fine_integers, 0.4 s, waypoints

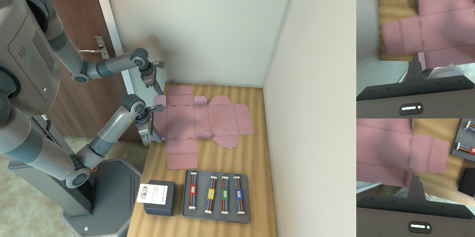R 438 -3 848, 26 -3 -97, -9 -100 0, 0. L 465 295 848, 27 -2 -96, -9 -100 0, 0. Base. Camera 513 -639 1794, 3 62 -78, 99 -11 -5
43850,-344,84843,30962,-1384,4126,0,46538,29483,84832,30984,-1357,4284,0,0,0,0

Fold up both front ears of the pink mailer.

43901,2177,83379,30766,-1379,5475,1,45939,25571,84202,30393,-1304,6380,0,6,0,0
